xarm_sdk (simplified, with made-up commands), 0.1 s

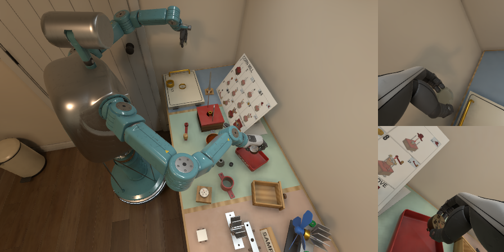R 537 -561 881, 22 -14 -97, 82 -52 26, 34, tips 15 21 124, 21 71 126, 4 71 125. L 643 169 1068, 0 0 -100, -77 -64 0, 42, tips 15 -18 125, 21 -74 126, 4 -75 125. Base. Camera 50 -730 1666, 32 49 -81, 80 -59 -4
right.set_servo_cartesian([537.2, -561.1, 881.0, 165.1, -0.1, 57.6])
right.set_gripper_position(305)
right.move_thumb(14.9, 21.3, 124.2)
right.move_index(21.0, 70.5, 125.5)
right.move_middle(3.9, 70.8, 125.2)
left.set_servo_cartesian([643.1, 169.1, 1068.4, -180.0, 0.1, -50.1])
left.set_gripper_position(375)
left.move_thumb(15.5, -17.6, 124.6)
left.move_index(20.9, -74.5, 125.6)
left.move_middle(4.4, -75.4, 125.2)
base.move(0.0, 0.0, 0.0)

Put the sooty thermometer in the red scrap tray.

right.set_servo_cartesian([541.6, -560.3, 861.0, 165.1, -0.1, 57.6])
right.set_gripper_position(173)
right.move_thumb(16.1, 37.0, 120.7)
right.move_index(20.4, 59.8, 123.2)
right.move_middle(4.1, 65.3, 123.7)
left.set_servo_cartesian([642.9, 169.2, 1068.3, -180.0, 0.1, -50.1])
left.set_gripper_position(246)
left.move_thumb(15.5, -28.8, 122.5)
left.move_index(21.2, -67.1, 124.5)
left.move_middle(4.0, -71.2, 124.2)
base.move(0.1, -0.3, 0.0)
